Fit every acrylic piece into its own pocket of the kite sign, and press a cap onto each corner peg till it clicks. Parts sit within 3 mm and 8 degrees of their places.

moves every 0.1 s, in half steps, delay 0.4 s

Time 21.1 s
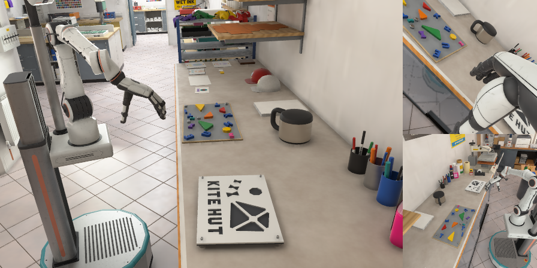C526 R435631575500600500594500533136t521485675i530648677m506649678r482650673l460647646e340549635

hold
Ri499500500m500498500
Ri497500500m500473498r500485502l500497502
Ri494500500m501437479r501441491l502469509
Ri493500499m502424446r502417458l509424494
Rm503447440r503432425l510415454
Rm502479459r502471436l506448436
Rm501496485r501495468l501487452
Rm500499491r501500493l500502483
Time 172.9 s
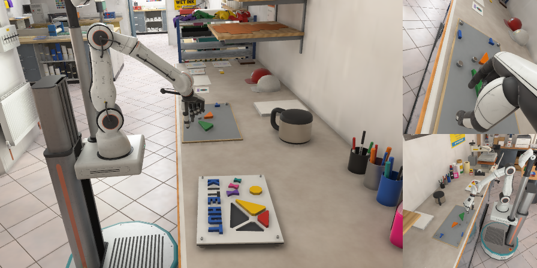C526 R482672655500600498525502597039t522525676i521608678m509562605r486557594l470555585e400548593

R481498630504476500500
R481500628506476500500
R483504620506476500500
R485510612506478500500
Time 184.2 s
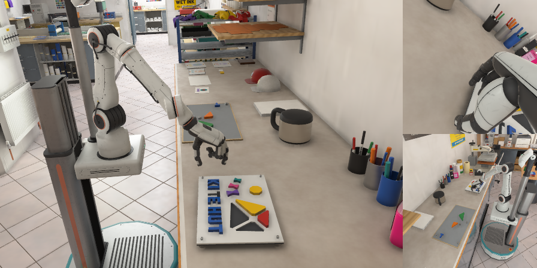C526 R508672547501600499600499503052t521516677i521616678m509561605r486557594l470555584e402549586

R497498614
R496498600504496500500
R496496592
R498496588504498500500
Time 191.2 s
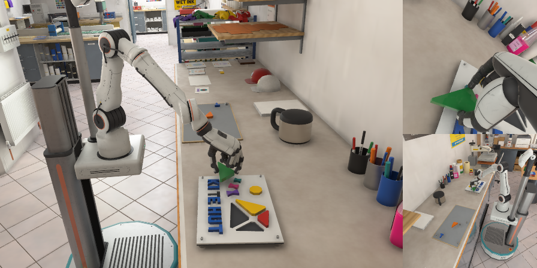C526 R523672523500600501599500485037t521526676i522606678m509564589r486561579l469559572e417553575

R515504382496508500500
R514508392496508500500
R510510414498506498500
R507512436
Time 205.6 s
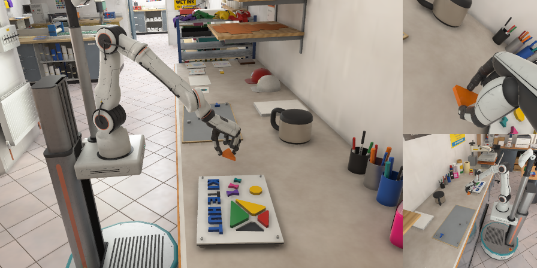C526 R526672562500600502600500502023t521538677i522599678m509564589r486561579l469560572e412550584

R510500430496536500500
R510498428496536500500
R510498424496538500500
R510496416496540500500
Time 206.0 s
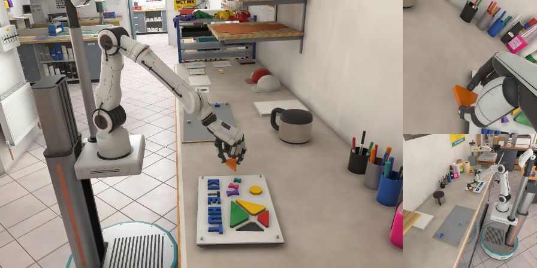C526 R528672543500600502595500469023t521538677i522599678m509564589r486561579l469560572e415551582

R512496406496546502500
R516496390496554502500
R517496374496562502500
R519496368494566502500
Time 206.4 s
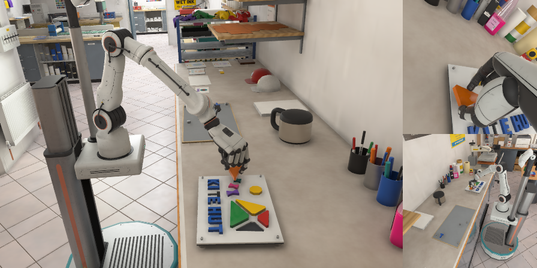C526 R530672527501600502582500443023t521538677i522599678m509564589r486561579l469560572e419553579

R519496366494568502500
R517498368494566500500
R517502372494564500500
R515506384494558502500
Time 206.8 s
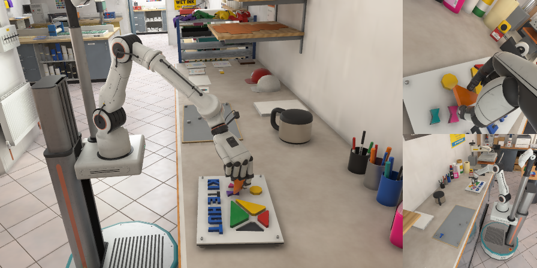C526 R532672506500600503557502418023t521538677i522599678m509564589r486561579l469560572e429557572

R514510402496550502500
R510510426496540502500
R507512448496528502500
R503512470496514502500
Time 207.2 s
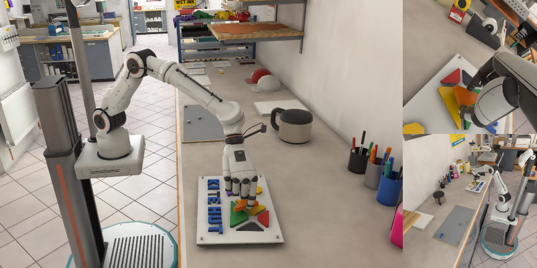C526 R536673475501600502506502400023t521538677i522599678m509564589r486561579l469560572e444570560

R502510484496504500500
hold
hold
hold
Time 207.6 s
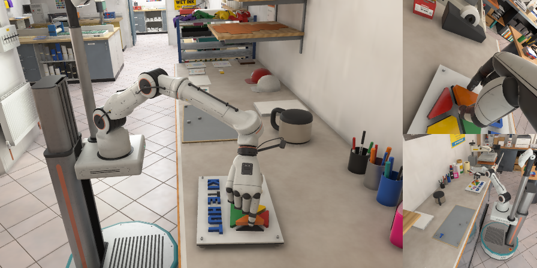C526 R538676460500600501480501402023t521538677i522599678m509564589r486561579l469560572e455587550

hold
R498498502
R498498504
R500498506
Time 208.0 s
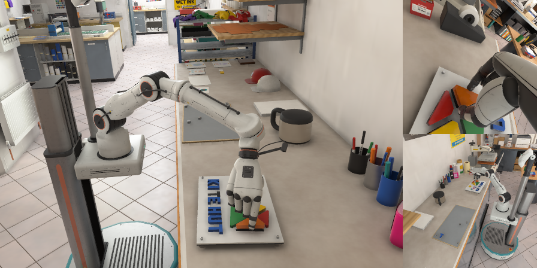C526 R538677458500600500479500402023t521538677i522599678m509564589r486561579l469560572e456589548

hold
R498496502
hold
hold
R496500500500502500500
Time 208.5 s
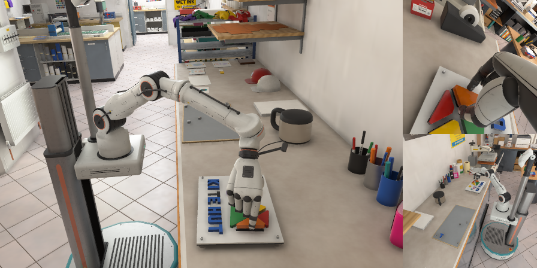C526 R538677459500600500479500402023t521538677i522599678m509564589r486561579l469560572e456589549

R494502500500506502500
R494506500
R498506502
R498506502
R498506502
hold
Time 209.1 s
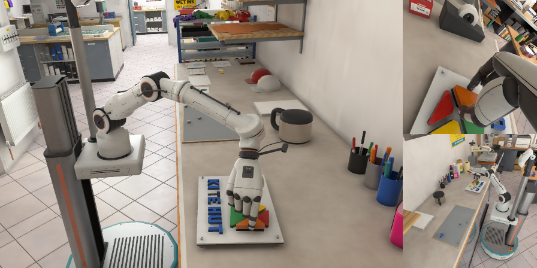C526 R538677458499600500477500403023t521538677i522599678m509564589r486561579l469560572e457590548

hold
R498500502t501508498
Rt500503499i500496499
R498498502t500499500i500501500
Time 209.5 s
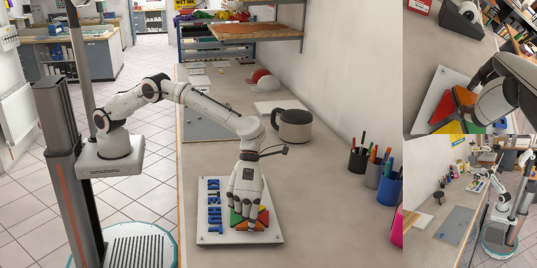C526 R538679458499600500477500403023t521538677i522599678m509564589r486561579l469560572e457591548

R498494502i500501500
R498486502t500498500i500501500
R498480500t500498500i500502500
Rt500494500i500504500m500499503r500499502l500499502
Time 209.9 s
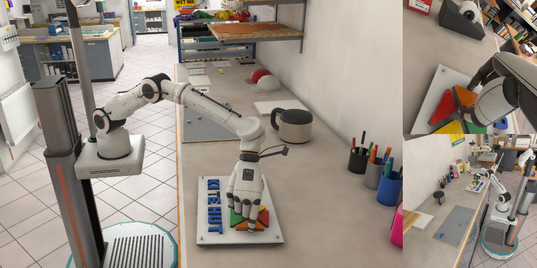C526 R538680458499600500477500403023t522538676i522600678m509564589r486561579l469560572e458591548

R496494502t500493500m500499508r500496504l500500504
Ri500501500m500499508r500498508l500498505
R498496502m500500509r500499506l501497508
Rm500499508r500500504
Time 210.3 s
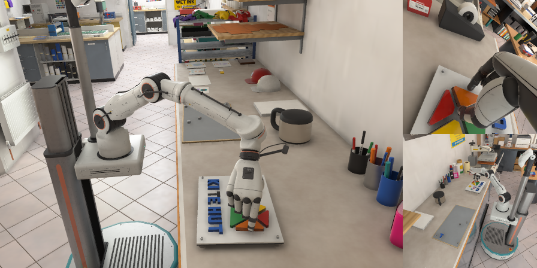C526 R538678458499600500477500403025t521536676i522601678m509564589r486561579l469560572e457591548

R500506502m500499507r500500503l501500503
R500514502m500500503r500500503l501500502
R500512502m500500502r500500503l501500502
Rr500500503
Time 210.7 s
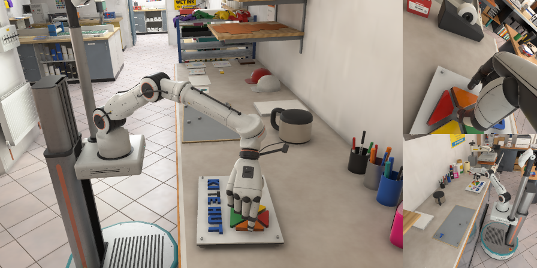C526 R538677458499600500477500403033t521529676i522604678m509563598r486558587l469557579e457590548

Rr500500503l500499502
Rl500499501
Rt500502500i500498500
Rt500505500i500496500
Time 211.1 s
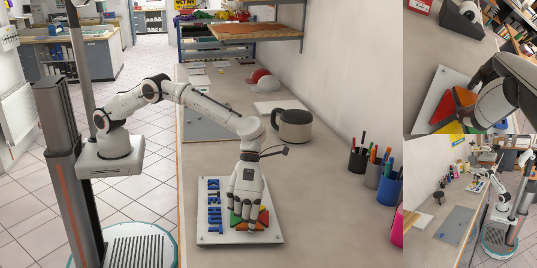C526 R538679458499600500477500403033t521529676i522604678m509562604r486558590l470556583e458592548

Ri500496500
Rt500504500i499496500
Rt500503500i499496500
Rt500503500i500495500
R498498502t500503500i500501500
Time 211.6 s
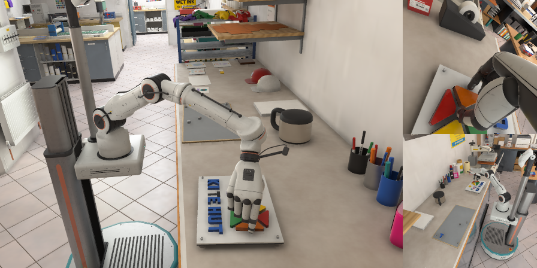C526 R538680458499600500477500403030t521531676i522602678m509562605r486557593l470555585e458592548

Rt499500500i500498500
Rt500503499i500494499m500500498r500500499l501500499
Rt500507499i501489498m500499495r500500496l501501496
Rt501509498
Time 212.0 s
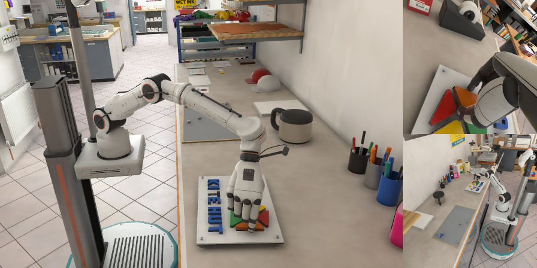C526 R538679458499600500477500403024t522535676i521599678m509562605r486557593l470555585e458592548

Rt501510498i501490498m500500495r500500496l501501496
Rm500500495r500500496l501501496
Ri501490498r500500496
Rm500500496r500501496l500501497
Rm500500496r499501496l500501497
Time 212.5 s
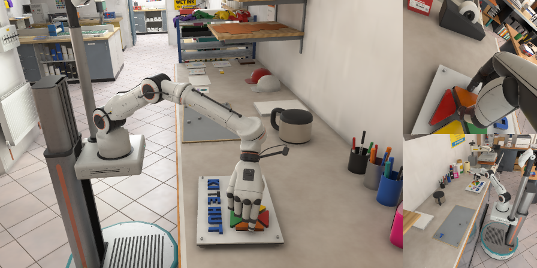C526 R538680458499600500477500403022t521536676i522597678m509561601r486557590l470556581e458592548

hold
Rm500501496r499501496l500501497
hold
Rm500501497r500502498l500501498
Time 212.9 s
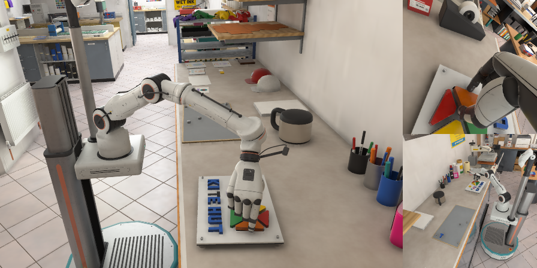C526 R538680458499600500477500403022t521536676i521597678m509561596r486558585l470557577e458592548

R498494502m500502498r500502499
R498488502
R498484502
R498488502498502500500
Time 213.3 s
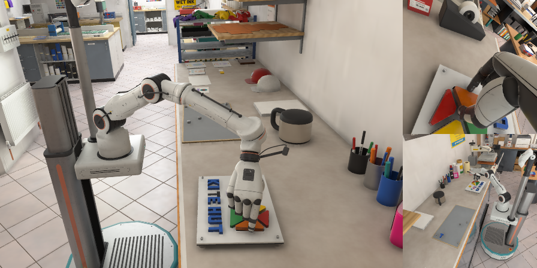C526 R538680458499600500477500403022t521536676i521597678m509562591r486559581l469559573e458592548

R500498500496506500500i501493498r500501499
R502502500496506500500t500506499i501492498
R500506502
R498508502t501507499
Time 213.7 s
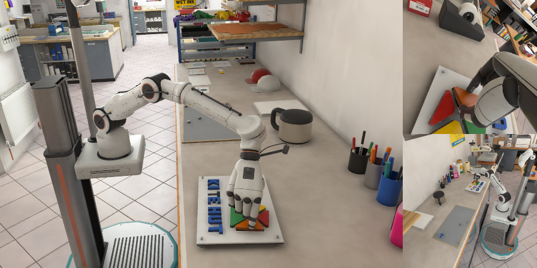C526 R538678458499600500477500403018t522539676i522593677m509564589r486560580l469559573e458591548

hold
R498498502
hold
hold
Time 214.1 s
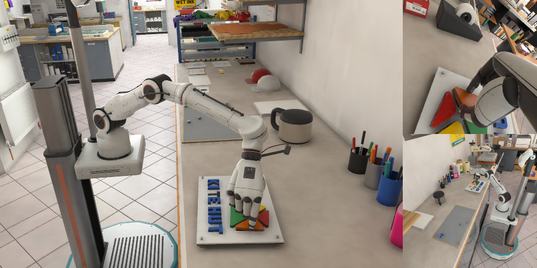C526 R539678458499600498474497404018t521539676i522592677m509564589r486561579l469559572e459592549

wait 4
R496496502
R496494502
R496494500498500502500t501509499
R496498500496498504500
R496502502496500502500
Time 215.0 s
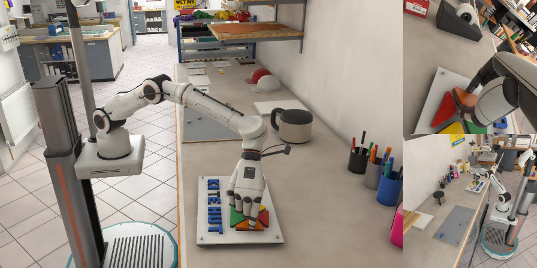C526 R539678458499600498474497404018t522539676i522592677m509564589r486561579l469559572e459592549

R496506502
R498508500498500500500
R498498502500500500500
hold
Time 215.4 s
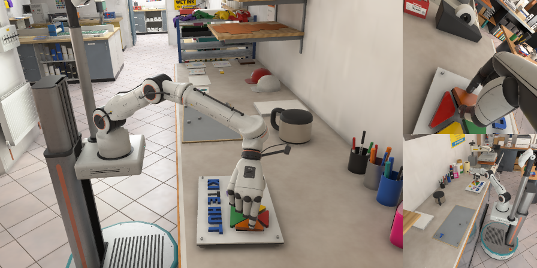C526 R539678458497600496475496403018t521539677i522592677m509564589r486561579l469559572e459592549

R498498500
hold
hold
hold
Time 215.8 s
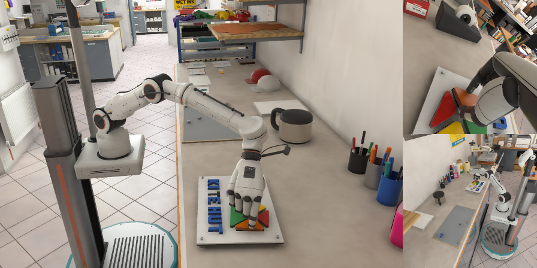C526 R539678458497600495474495403018t521538677i522592677m509564589r486561579l469559572e459592549

R496498500
R496496500
R498492500
R498494500498500500500
R498496498
R498502500
R498506500
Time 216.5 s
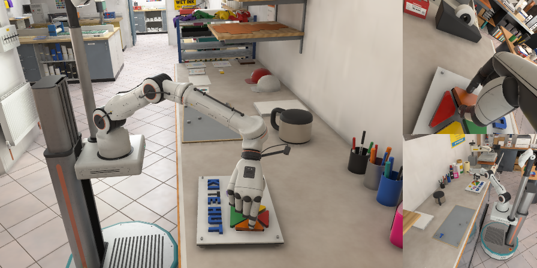C526 R538678458498600496474495403018t521539677i522592677m509564589r486561579l469559572e459592549

R498508500
R498498502t503510497i500494499
hold
R498498500
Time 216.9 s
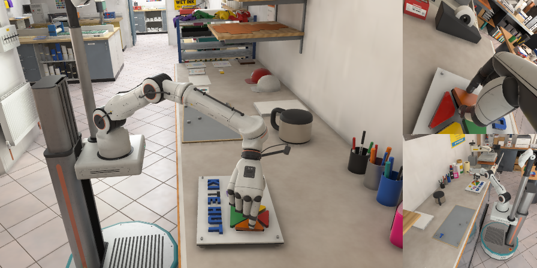C526 R539678458497600495475495403018t520539677i522592677m509564589r486561579l469559572e459592549

hold
hold
hold
hold
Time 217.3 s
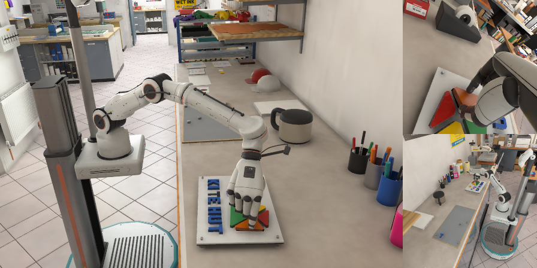C526 R539678458497600495475494403018t521539676i521592678m509564589r486561579l469559572e459592549

R498496498
R498494498
hold
R498498498
R498502500t501508499i501493499
R498510500i501496499
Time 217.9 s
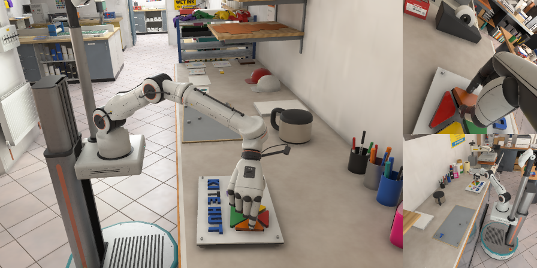C526 R539678458497600495475494403018t521539676i521592678m509564589r486561579l469559572e459592549

R498498500
hold
Rt502509498i500497499
hold
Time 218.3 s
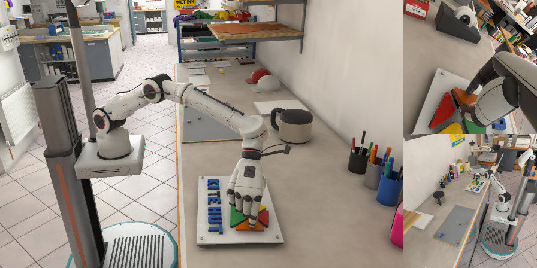C526 R539677458498600495474494403013t521541675i522587677m509564588r486561579l469559572e459592549

Ri500498500
hold
R498498500
Rt501503500i499502501m500500502r499500501
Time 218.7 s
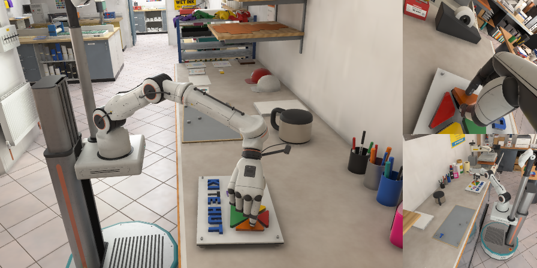C526 R539677458497600495474494403011t520542676i523584676m509564588r486561579l469559572e459592549

Rm500499504r500499503l501499502
Rm500499505l501498503
Rr500499503
R498498502m499500503l501499502
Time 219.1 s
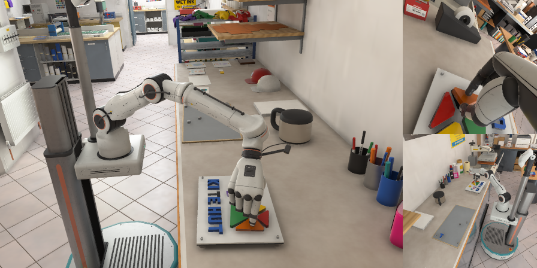C526 R539677458497600495474494403009t521543675i523583676m509564588r486561579l469559572e459592549

Rr500500502
Rt501506499i500497500r500500501
hold
Ri500498499
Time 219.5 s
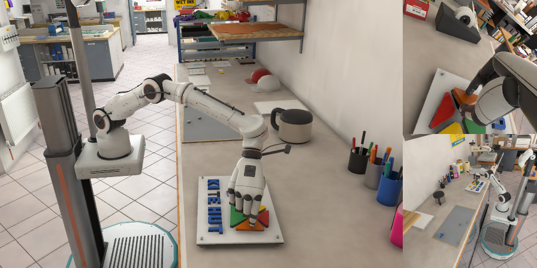C526 R539677458497600495474494403011t520542676i522586677m510563593r486560583l469558575e459592549

R496502498t501498500i499506500m500500503r500499502l501500502
R496504496t501489500i499516501m499499507r499501505l501499505
Rt501485501i500520502m499501506r499501506l500499505
Rt501488500i500514501m499500503r500500505l500500504
